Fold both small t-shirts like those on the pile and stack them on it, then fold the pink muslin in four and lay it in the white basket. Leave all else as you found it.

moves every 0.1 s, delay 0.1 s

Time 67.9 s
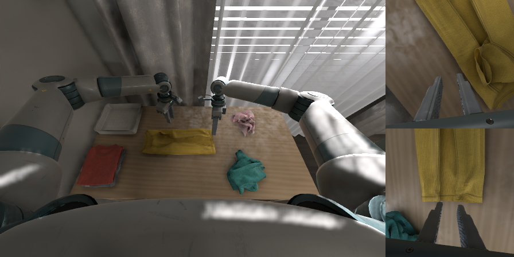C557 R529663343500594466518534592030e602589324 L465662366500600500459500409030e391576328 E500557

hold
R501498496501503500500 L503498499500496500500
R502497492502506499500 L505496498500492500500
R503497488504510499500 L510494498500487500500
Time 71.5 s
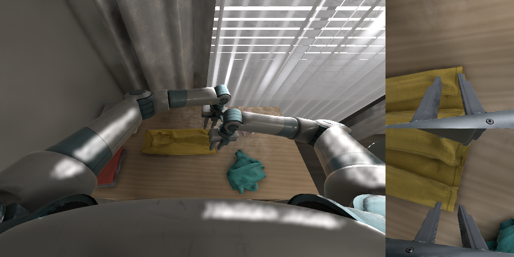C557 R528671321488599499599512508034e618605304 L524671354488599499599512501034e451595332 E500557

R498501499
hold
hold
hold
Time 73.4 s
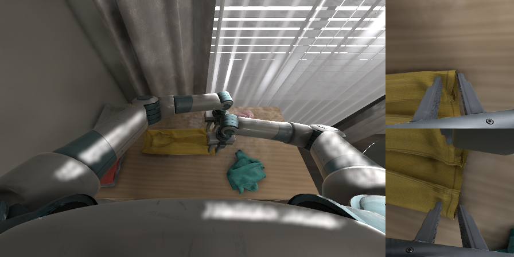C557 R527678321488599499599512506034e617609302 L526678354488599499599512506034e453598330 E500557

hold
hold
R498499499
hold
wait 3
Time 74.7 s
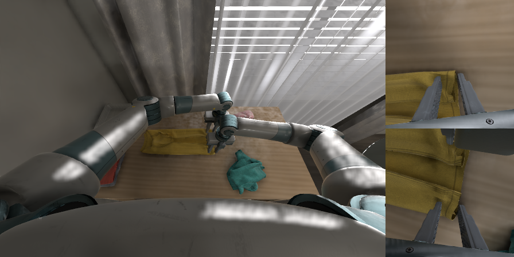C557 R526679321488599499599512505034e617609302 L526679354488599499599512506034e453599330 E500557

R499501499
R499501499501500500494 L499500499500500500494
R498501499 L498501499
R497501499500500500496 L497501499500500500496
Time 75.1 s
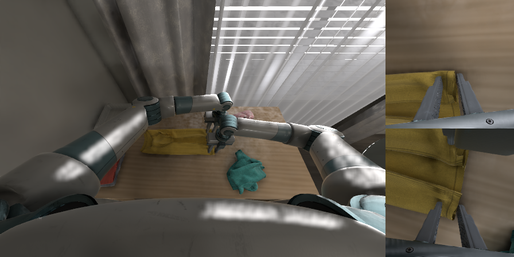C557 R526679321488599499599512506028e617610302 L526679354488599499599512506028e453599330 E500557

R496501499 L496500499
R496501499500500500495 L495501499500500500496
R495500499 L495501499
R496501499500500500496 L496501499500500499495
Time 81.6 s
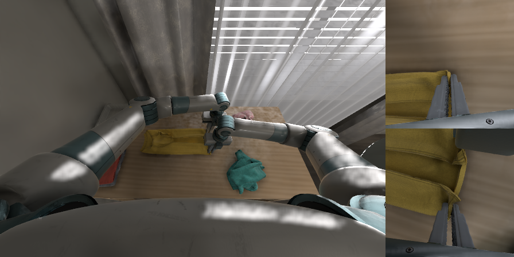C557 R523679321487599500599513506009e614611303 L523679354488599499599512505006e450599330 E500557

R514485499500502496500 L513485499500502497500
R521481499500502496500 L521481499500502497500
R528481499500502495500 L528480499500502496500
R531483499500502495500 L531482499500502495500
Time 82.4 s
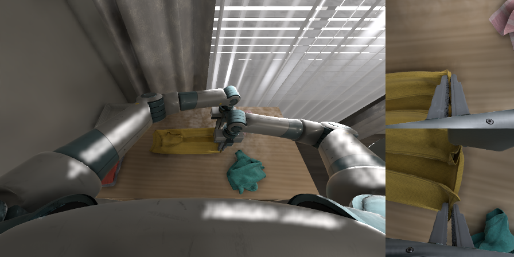C557 R538670320496600500600504501008e623604301 L538670354496600499600504501006e459595330 E500557

R527491498 L527491498500501497500
R521493499500501497500 L521493498500501497500
R512496499 L512495499
hold
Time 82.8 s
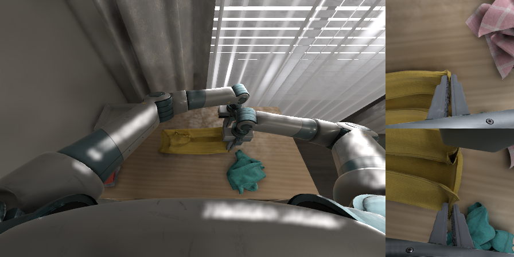C557 R548667320500600500600500499008e629599297 L548667353499600500600501499006e467593329 E500557

hold
hold
hold
hold
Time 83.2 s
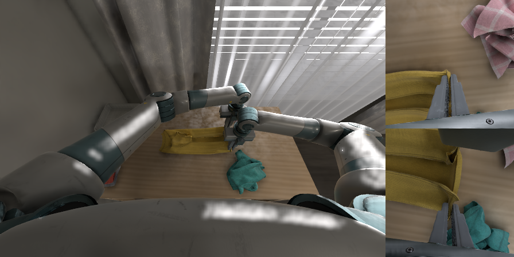C557 R550667320501600500600499499008e630598296 L549667353500600500600500499006e468593329 E500557

hold
R496494499 L496494499
R492488499500500499500 L492487499500500499500
R485480500500499498500e486495519 L486479500500500497500
R479474500500499497500 L480474500500499497500
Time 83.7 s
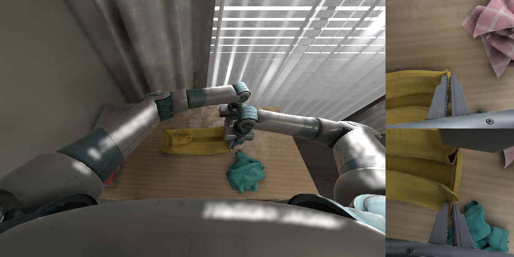C557 R548664320501600500600499499008e629598297 L548665353501600500600499499006e466592330 E500557

R476471500500499496500 L477472500500500496500
R474471499500500496500e472488533 L475471499500500497500
R473473499500500497500e471477537 L473472499500500497500
R472474500500500497500e470468540 L472473499500500497500
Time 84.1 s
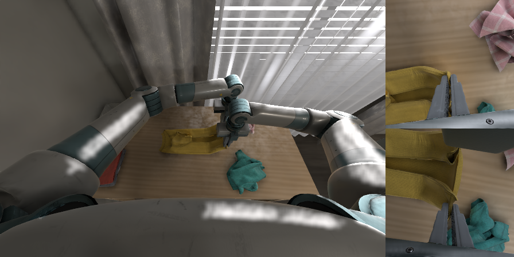C557 R540655320505600500600495500008e621596307 L540655353505600500600495499006e456590333 E500557

R470477500500500497500e466469538 L470477499500500497500
R468478500500500497500e463469536 L468479499499500497500
R467480499500500497500e461471533 L467480499499500497500
R466482499499500497500e459467532 L466482499499500497500
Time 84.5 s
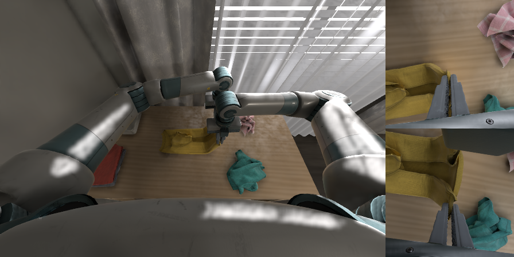C557 R529646320509600500600491500008e606583324 L529646353509600500600491500006e440587336 E500557

R465485499499500497500e458476527 L465485499500500497500
R464488499500500497500e456483523 L464488499500500497500
R463491498500500497500e455481521 L463491499
R463493499e455481518 L463493499500500497500
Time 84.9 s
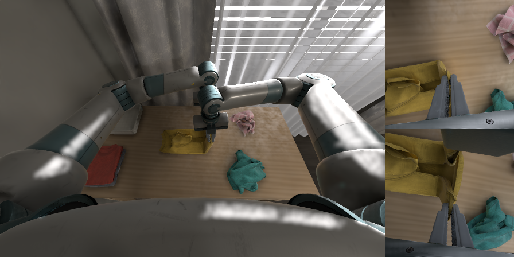C557 R518642321513599500599487500008e595577331 L518642354513599500599487500006e429586336 E500557

R463495499500500498500e455485515 L463495499
R463496499500500497500 L462497499500500497500
R463497499500500497500 L463498499500500497500
R463499499 L462499500
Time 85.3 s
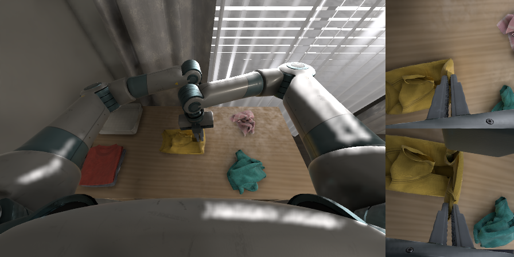C557 R505641321516599500599484500008e579571337 L506641354516599500599484500006e415587334 E500557

R463502499500500498500e457498505 L463502499499500497500
R464505499500500498500e455488505 L464505499
R464508499501500497500e455488504 L465508499500500497500
R465509500501500497500 L465509499500500497500
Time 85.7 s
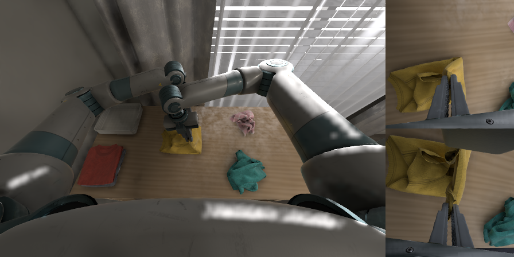C557 R493642321519598499598481500008e564570339 L493642354519598500598481500006e402588329 E500557

R466512499 L465511499500500497500
R467513499500500498500 L467513499500500497500
R468516499500500498500 L468516500
R469518499500500497500 L470519499500500497500
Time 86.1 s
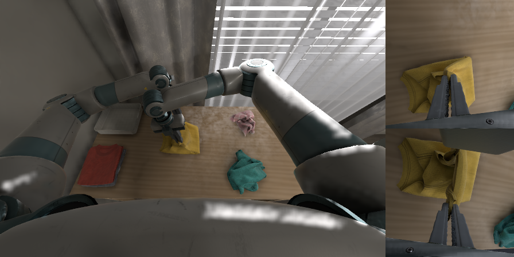C557 R481646321523597499597477500008e549570339 L481646354523597500597477500006e389590322 E500557

R471521500501500497500 L471521499500500497500
R472523499501500497500 L472522499500500497500
R474525499501500497500 L474524500501500497500
R477526500501499497500 L477526500501500496500
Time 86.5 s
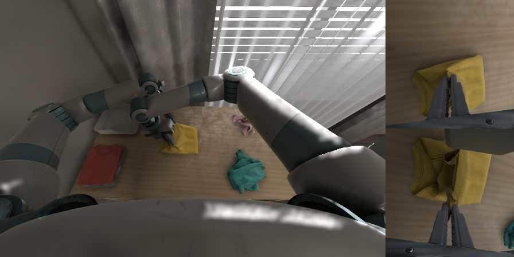C557 R470654321527596499596473499008e536574336 L470654354526596500596474500006e380592315 E500557

R480529500500499497500 L479529500500500496500
R482530500500500497500 L482530500500500496500
R485532500500500496500 L485532500500500495500
R488532500501500495500 L488532500501500495500
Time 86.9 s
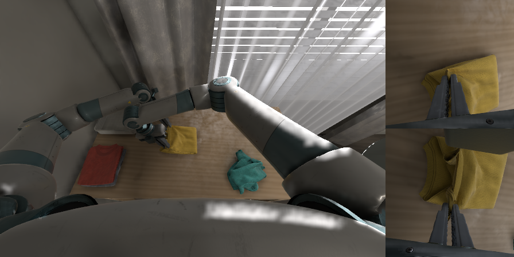C557 R463664322532595499595468500008e525580332 L463664355531595500595469500006e373596307 E500557

R492528499501500495500 L491528499501499495500
R495521499501500496500 L495522499501499496500
R499512500 L499512500500500497500
R500505500 L501505500
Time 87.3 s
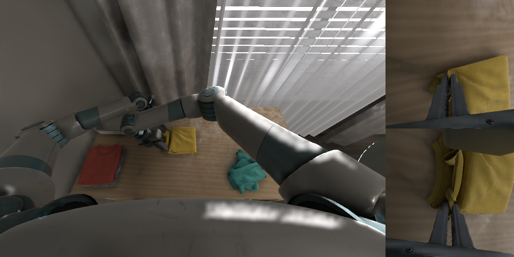C557 R460674322537593499593463500008e517587327 L460674355537593500593463500006e370601302 E500557

hold
hold
hold
hold
hold
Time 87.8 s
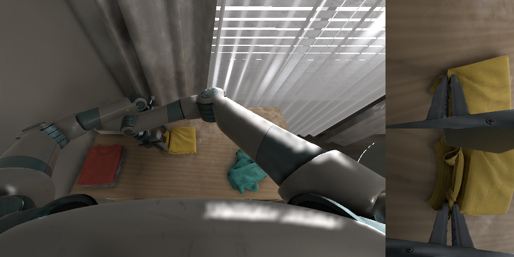C557 R460675322537593500593463500008e516587326 L460675355538593500593462499006e370601301 E500557

R502499499
R503499499 L502499498
hold
hold
hold
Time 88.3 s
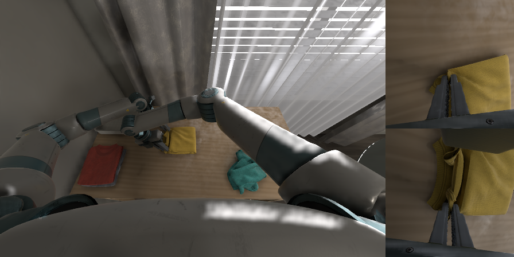C557 R460675322537593500593463500008e517587326 L460675355538593500593462500006e370601301 E500557

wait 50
R500499499500500502500 L500500500500500502510
R498500499500500505508 L499500500500500505500
R496500499500500508500 L496500499500500508500
R493500499500500510506 L493499499500500510506
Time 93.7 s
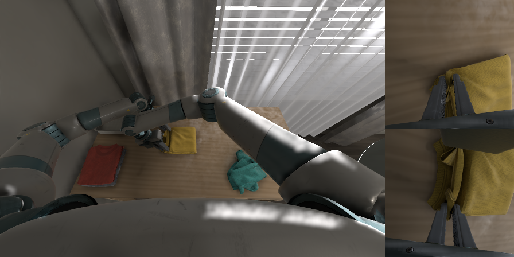C557 R460675322536593500593464500016e518587327 L460675355536593500593464500016e371601302 E500557

R490499499500500512500 L489499499500500512500
R487499499500500513500 L486499499500500513500
R486499499500500514500 L486499499500500514500
R486499499500500513500 L486498500501500514500
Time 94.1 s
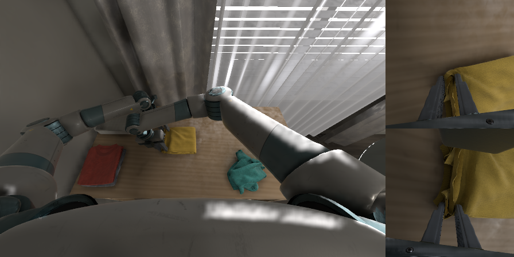C557 R457675322523597500597477500022e523588329 L456675355523597499597477500022e373600305 E500557

R487499499500500509500 L487499499
R488497500500500505511 L488497499500500506511
R491489499500500505500 L491490499500500505500
R498480499500500507522 L499480499500500506518
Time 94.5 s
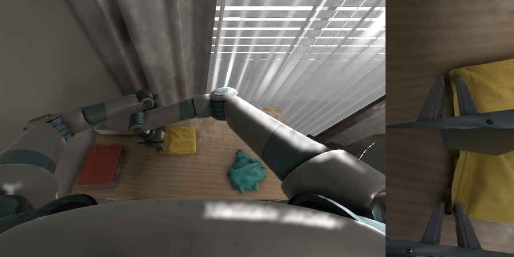C557 R452675322511599500599489500022e527590329 L451675355511599500599489499026e374598307 E500557

R513472500500500510500 L514472500500500509500
R528469500500500511500 L529468500500500511500
R541473500500500510500 L543473500500500510500
R549481500500500507500 L550480500500500508500e551495535
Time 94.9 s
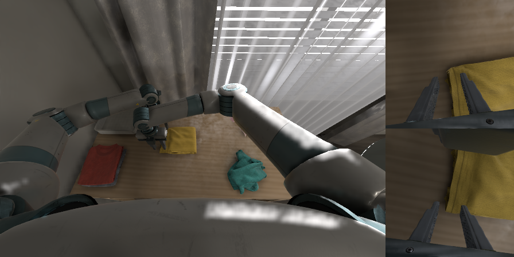C557 R455667322501600500600499500044e538587333 L455667355502600500600498499044e380595314 E500557

R553488500500500505500 L553487499500500506500
R554492500500500505500e565495503 L553492499500500506500
R555497500499500505500e568496499 L554497499500499506500
R556501500499499506500 L555501499500499506500
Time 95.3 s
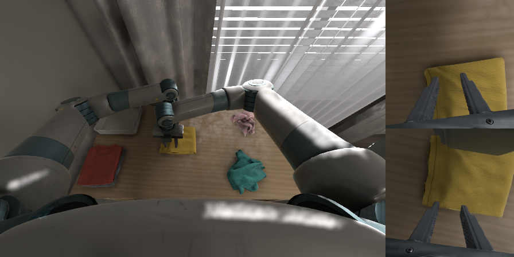C557 R471662322493600501600507500044e559585336 L472662355493600500600507500044e397594324 E500557

R555508501499499506500 L554507499500499507500
R553512500500499506500 L551511500500499507500
R544513500500499505500 L542512499500499506500
R533511500500499504500 L531511499501499504500
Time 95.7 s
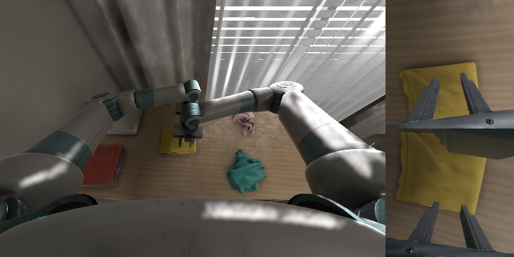C557 R490664323485599500599515501044e583586332 L490664355485599499599515501044e419596331 E500557

R518507500 L517507499501500502500
R507503499500500501500 L507503499
hold
hold
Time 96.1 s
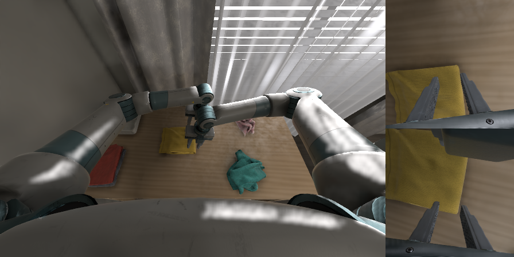C557 R498667323481598500598519502044e594588328 L498667355480598500598520501044e429597332 E500557

hold
hold
L499499499
R499500500
hold
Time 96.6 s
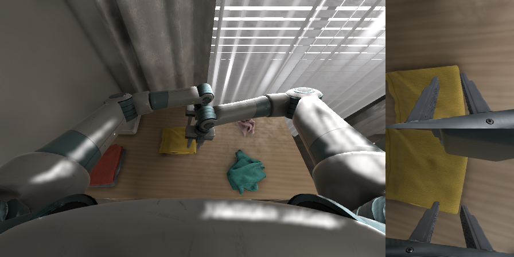C557 R498667323481598500598519501044e595588327 L498667355481598500598519501044e429597332 E500557

hold
R499499499 L499499500
hold
hold
R500502499 L499502499
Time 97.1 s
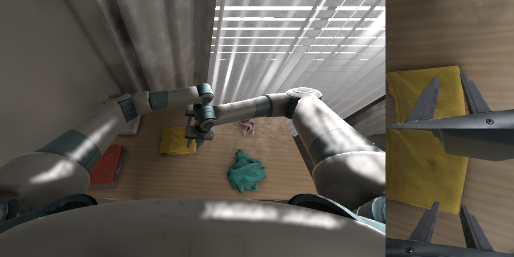C557 R498667323481598500598519501044e594588328 L498667355481598500598519501044e429597332 E500557

R500506499 L499506499
R500512499 L499512498
R500516499e498507498 L500516499
R499519498 L500518498
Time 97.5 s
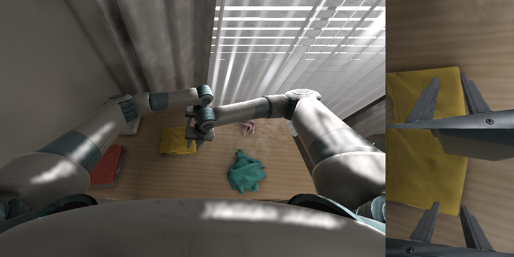C557 R498670323481598500598519501044e594590327 L498671355481598500598519501044e429598331 E500557

R499519498 L499519499
R499516498 L499516498
R500511499500500500500 L499512499
R500506499
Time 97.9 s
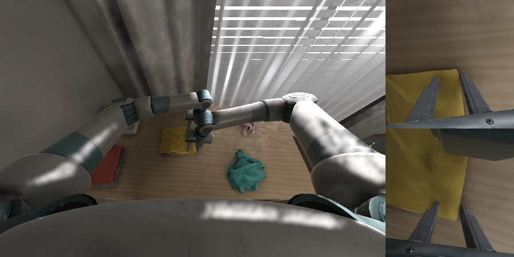C557 R498676323481598500598519501044e594592326 L498676355481598500598519501044e430601330 E500557

hold
L499500499
hold
hold
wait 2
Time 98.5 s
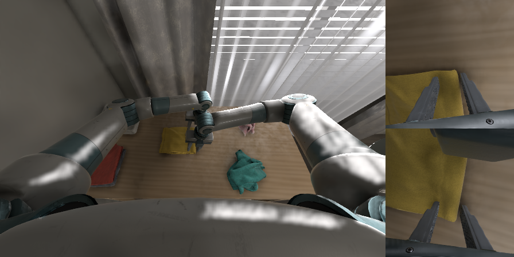C557 R498677323481598500598519501044e594593326 L498677355481598500598519501044e430601329 E500557

R499500499 L500500499
R499501499 L500501499
R499502499
L499501499
R499502499
hold
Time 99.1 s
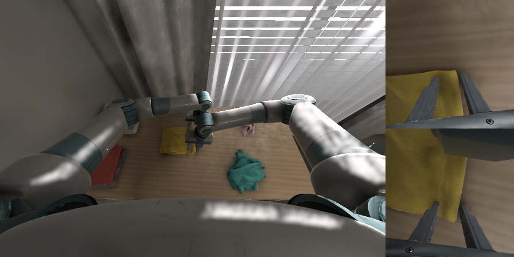C557 R498678323481598500598519501044e594594325 L498678355481598500598519501044e430602329 E500557

L499501499
R500500499500500500495 L499501499500500500495
R499500499 L498500499
R498500499500500500492 L497500499500500499495
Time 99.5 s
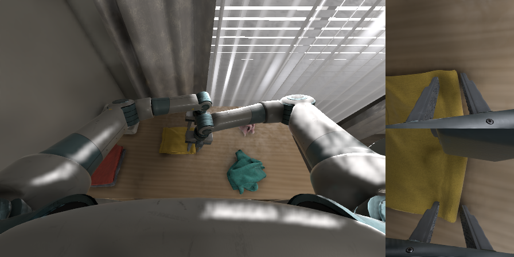C557 R498678323481598500598519501042e593594325 L497678355481598500598519501040e430602329 E500557

R497500499 L497500499
R496500499500500500494 L497500499500500500494
R496500499 L497500499500500500500
R496500499500500499496 L496500499500500500495
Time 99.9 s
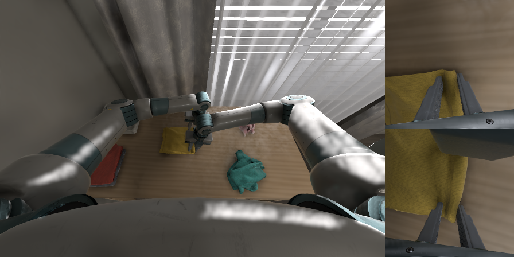C557 R497678323481598499598519501029e593595326 L496678355481598500598519501030e429602329 E500557

L496501499
R496500500500500500495 L496501499500500500495
R496500499500500500500 L496500499
R496501499500500500494 L496500499500500500494
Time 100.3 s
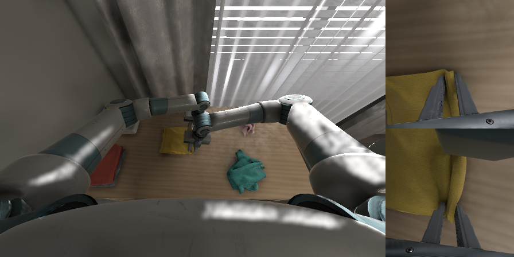C557 R496678323481598499598519501021e591595326 L495678355481598500598519501021e428602329 E500557

R496500499 L496501499
R496500499500500500494 L496501499500500500494
R496500499 L496501499
R496501499500500500495 L495501499500500500495
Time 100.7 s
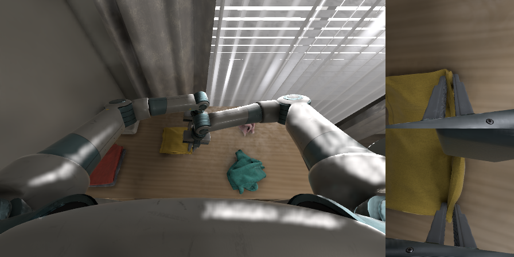C557 R495678323481598499598519501013e590595326 L494678355481598500598519501013e427602329 E500557

R496500499 L495501499
R496501499500500500495 L495501500500500500494
R497501499500500500495 L496501500500500500495
R498501499
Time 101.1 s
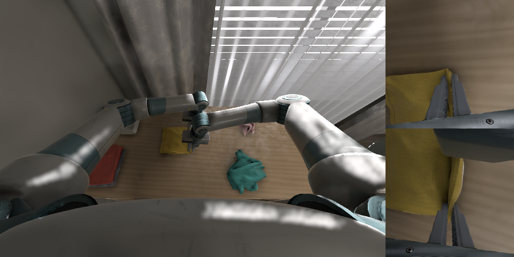C557 R494678323481598500598519501009e589595327 L493678355481598500598519501009e426602329 E500557

L498501499500500500495
L499501499500500500495
hold
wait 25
R498494498500500499500 L498495499500500499500
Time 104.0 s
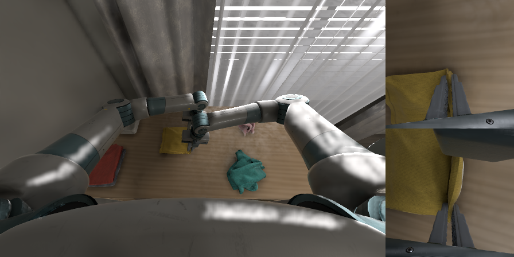C557 R494678323481598500598519501009e589595327 L493678355481598500598519501008e426602329 E500557

R497486498 L497486499500500498500
R494475499500499498500 L494475500500500497500
R492466499500499497500 L492466500500500497500
R489460499500500496500 L490460500500500496500
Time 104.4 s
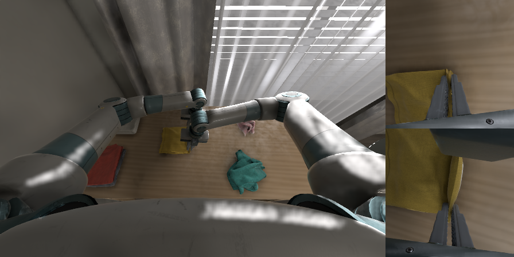C557 R493672323482598500598518501008e588593328 L492672355483599500599517501008e423600329 E500557

R487459499500500496500e477472516 L489459499500500496500
R485460498500500495500e474472516 L485460499500500496500
R483461499500500495500 L483461500500500495500
R482462499500500495500 L481462500500500495500e472471504
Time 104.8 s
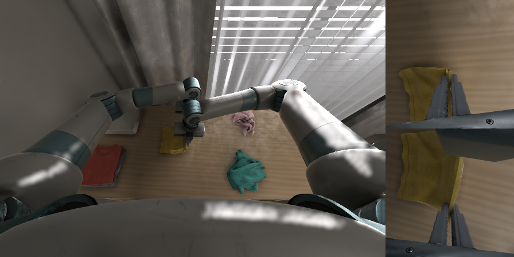C557 R487657323488599500599512501008e579582334 L487657355489599500599511501008e413593331 E500557

R481462500500500496500 L480462500500500496500e471467504
R480463499500499496500 L480463500500500496500
R479464499500499496500 L479464499499499496500
R478465500500498496500 L477465500499499496500
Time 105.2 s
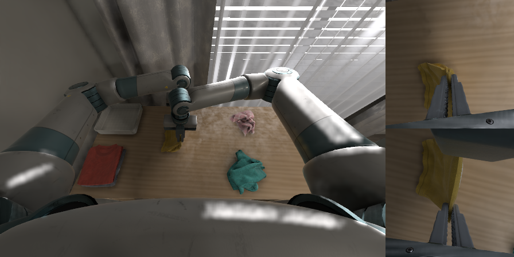C557 R482646323493600500600507502008e571576337 L481646356494600501600506501008e405584332 E500557

R477466501500498496500 L476465500500498497500
R477466501500498496500 L475466502500498497500
R478466502500498496500 L475467502500498497500
R479467504500496497500 L474467504500496497500
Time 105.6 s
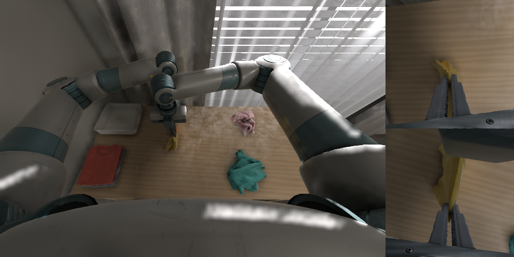C557 R474634324498600500600502504008e560567340 L473634356498600500600502504007e396578330 E500557

R480468507500494499500 L474468506500494498500e475475493
R483470512501492499500 L474470511500492499500e478467495
R486472516501491500500 L475471516500491500500
R491477519500489500500 L479476518500489500500
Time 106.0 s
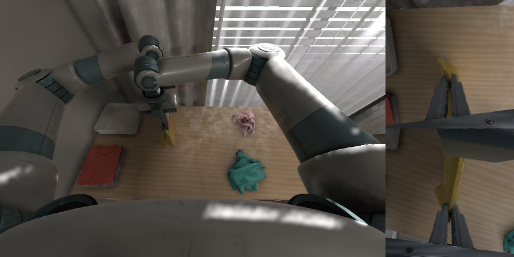C557 R467623327500600500599500511008e551559341 L463623359500600500599499511007e387570327 E500557

R496482521500487500500 L482482519500487500500
R501488523500486500500 L485488519500486500500
R504491523501486501500 L488491519500485500500
R506495520500487501500 L492494516500487501500
